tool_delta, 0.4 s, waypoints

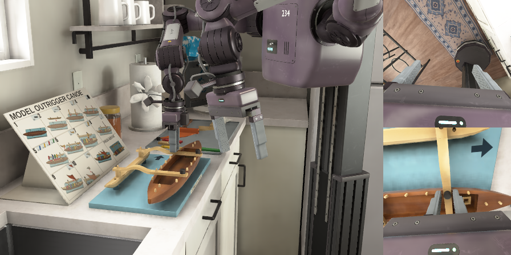R -55 399 1310, 0 100 0, 23 0 97, 24. L 100 254 821, 21 98 -5, -52 16 84, 110. Base. Camera 487, 0 25 97, 100 0 0

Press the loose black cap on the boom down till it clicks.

R499501493 L500500500500500500500 B500500500
